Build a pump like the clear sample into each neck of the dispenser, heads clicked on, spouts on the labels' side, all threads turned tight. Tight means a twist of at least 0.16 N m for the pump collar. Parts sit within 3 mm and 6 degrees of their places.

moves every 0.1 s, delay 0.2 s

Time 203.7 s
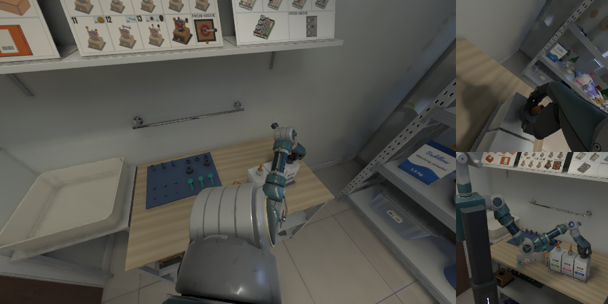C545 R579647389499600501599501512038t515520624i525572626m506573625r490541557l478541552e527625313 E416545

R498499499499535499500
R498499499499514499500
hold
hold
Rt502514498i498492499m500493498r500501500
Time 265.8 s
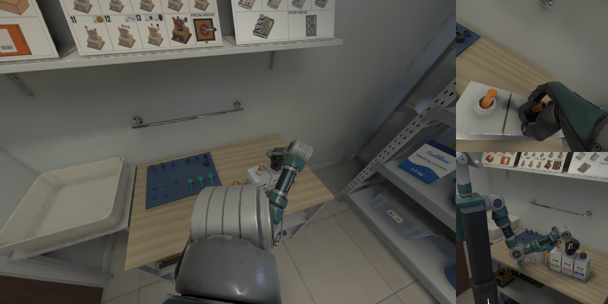C545 R558648380500600500493500600048t515515624i524578625m507578625r490540566l479539559e524634293 E416545

Rt500505500i500495500m500496500
R499499499500501500500m500496500
R499499499500502500500t500499500i500495500m500496500
R499500500500505500500i500495500m500496500
R499500500500520499500t500504500i500499500m500499500
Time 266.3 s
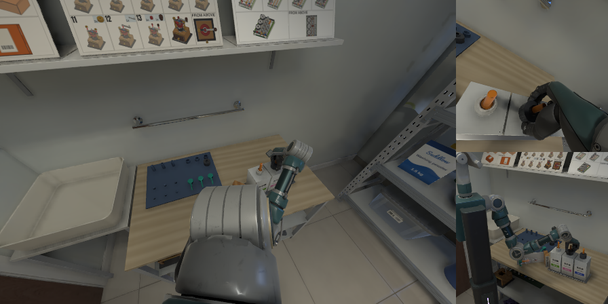C545 R558648380500600500494500600041t515518624i524574625m507574625r490540566l479539559e524634293 E416545

R499500499500536499500t501513498i499498499m499498499r500500498l500500498e464507507
R498500498500546499500t502520496i499494498m499494498r500500497
R499499499500550499500t503519496i499492498m500493498r500500497l501500497
R500499500499551499500t503518497i499490499m500491498r500500497
R500499500499551499500r500500497l501500498
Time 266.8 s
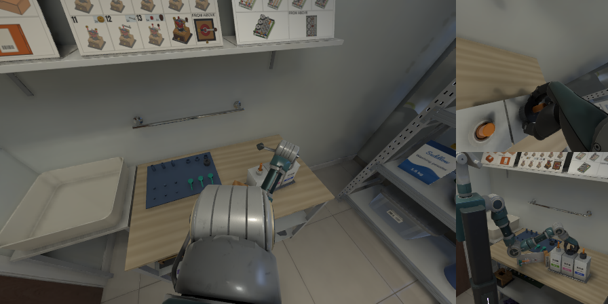C545 R559648380499600500561500579038t514520624i524573625m506573625r490540563l479539557e507636297 E416545

R499499500499551499500r500500497l500500498
R499499499499551498500t505519496r500500497l500500498
R499499498499551498500
R500499499501488500500t512518497i498492498r500501497l500501498e507504493
R499499501501467501500t516518497i498491498l500501498
